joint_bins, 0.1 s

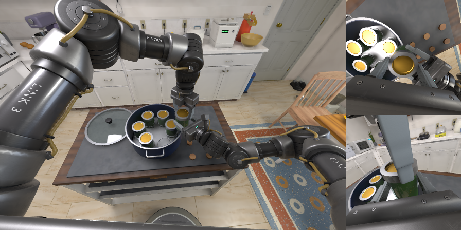R joints 63 32 -112 122 45 -45 -133, 538 -25 213, 78 60 -21, 61 -79 1, 69. L joints 112 -8 -115 78 -67 27 139, 539 -26 261, 1 0 -100, -61 -80 0, 72. Torso joints 809. Camera 131 4 685, 68 3 -73, 4 -100 0

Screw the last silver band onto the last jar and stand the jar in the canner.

137 132 124 124 112 146 144 136 133 126 119 130 139 134 92 145 128
